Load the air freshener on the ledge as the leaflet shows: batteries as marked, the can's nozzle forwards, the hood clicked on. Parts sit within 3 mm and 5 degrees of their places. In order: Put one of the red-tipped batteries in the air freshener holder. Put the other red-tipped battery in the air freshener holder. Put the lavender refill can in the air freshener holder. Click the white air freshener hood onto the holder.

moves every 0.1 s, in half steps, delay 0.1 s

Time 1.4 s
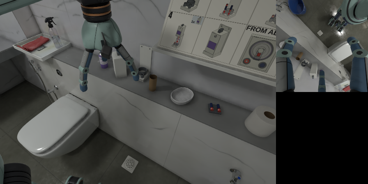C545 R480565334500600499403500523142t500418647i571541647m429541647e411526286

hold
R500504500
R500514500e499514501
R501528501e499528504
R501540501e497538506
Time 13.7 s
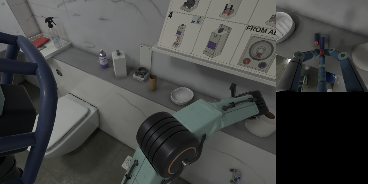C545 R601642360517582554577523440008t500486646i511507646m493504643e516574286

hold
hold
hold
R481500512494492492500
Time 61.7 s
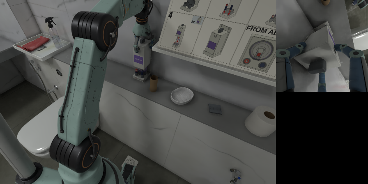C545 R506606446499599517400500499077t500445646i537523646m465520646e470545356

R499520499
hold
hold
hold
R504508498500500503500
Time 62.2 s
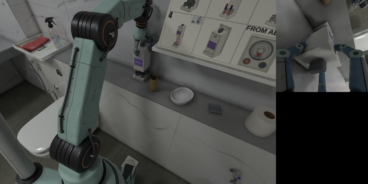C545 R505609446499599517400500499077t500445646i537523646m465520646e470545356

R507516495503500506500i477484493
R508524494505500507500
R510526492503500506500
R507524495
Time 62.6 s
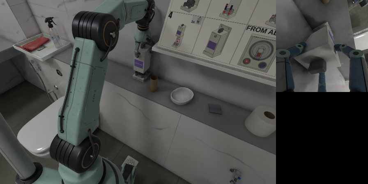C545 R506613445496598519400496499077t500445646i538523646m465520646e471544355

R503518500
R499512501
R499508501
R496506502
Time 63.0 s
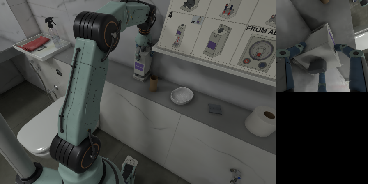C545 R507617445495598519400495499077t500445646i538523646m465520646e471545356

R494506503t499526496
R493510505500500497500
R493516505498500496500
R493516502497500494500
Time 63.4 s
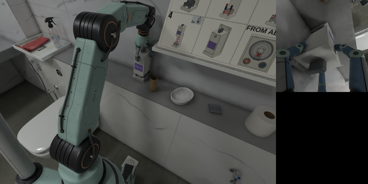C545 R506619445496598519400496499077t500445646i538523646m465520646e471545356

R496518502497500494500
hold
hold
R500498500t499526496i478485493m527480488
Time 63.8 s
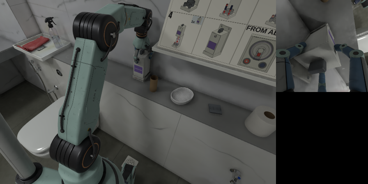C545 R505622446499599517400499499077t500445646i538523646m466520646e470545357

hold
R499500501
R499506501
R500512500
R500516500
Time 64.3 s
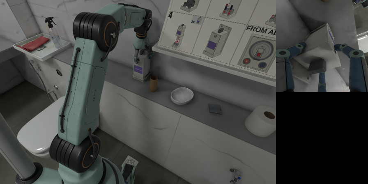C545 R505623446499599517400499499077t500445646i538523646m466520646e470546357

R500520500
R501528501
R501532501t500525497i474484492m527484490
R501532501497502500500
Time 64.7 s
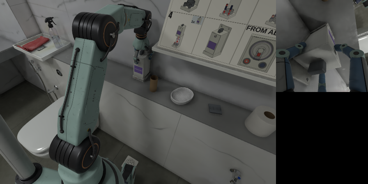C545 R505624446500598518400500499077t500445646i537523645m465520646e470546357

R502526504
R502514504499500501500
R503500506
R503494506
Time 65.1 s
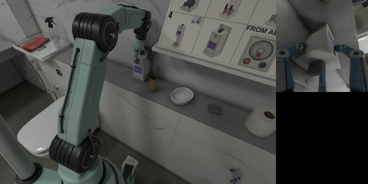C545 R505624445500599517400500500075t500445646i535522644m466521646e470546357

R502490504
R502490504
R502490504
hold
hold
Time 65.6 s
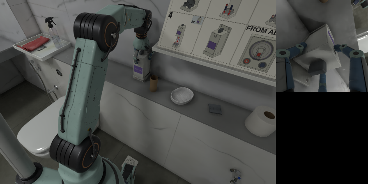C545 R505624445499599516400499500075t500446646i536523646m467522647e470546358

Rt500512499i487492497m513490496
Rt500499500i499500500m500500501
Rt500498500i502501500m498501500
Rt500496500i503502500m497502500
Rt500491500i511506500m485507499
R500498500t500491500i513506500m482507499
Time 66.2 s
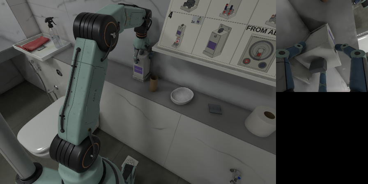C545 R505622446499599517400499500083t500442646i540525646m465524647e470546357

Rt500496500i510504500m487505499
Rt500503500i504501500m494501499
Rt500507500m499499500
hold
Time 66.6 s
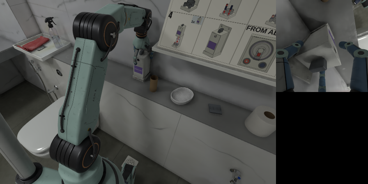C545 R505622446499599517400499500104t500438646i551530646m450530646e470546357

hold
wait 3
R500488497
R500466494
R496438486
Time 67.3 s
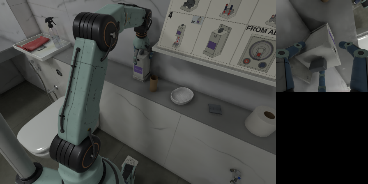C545 R505621446499599517400499500101t500442646i551530646m450529646e470545357

R490418472
R475420447
R454442420
R443464405
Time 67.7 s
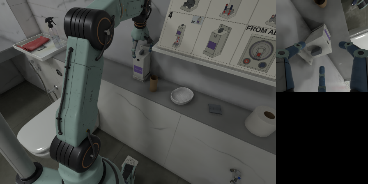C545 R503606439500598517400500500100t500442646i551530646m450529646e467539349

R443478402
R455488419
R469496442
R483500465
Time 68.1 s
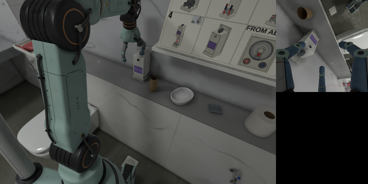C545 R491600420500598518400500500100t500442646i551530646m450529646e457529329

hold
R499500499
hold
hold
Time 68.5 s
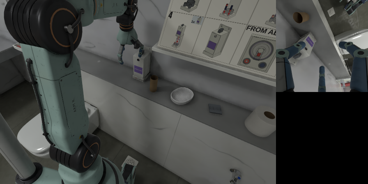C545 R489600415500599517400500500100t500442646i551530646m450529646e455528325

hold
hold
hold
hold
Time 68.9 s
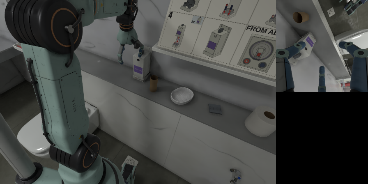C545 R488600415499599517400499500100t500442646i551530646m450529646e455528325

hold
hold
hold
hold
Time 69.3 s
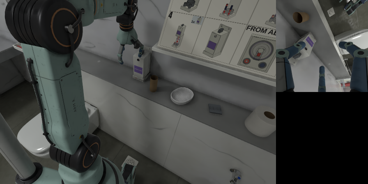C545 R488600415499599517400499500100t500442646i551530646m450529646e455528325

done
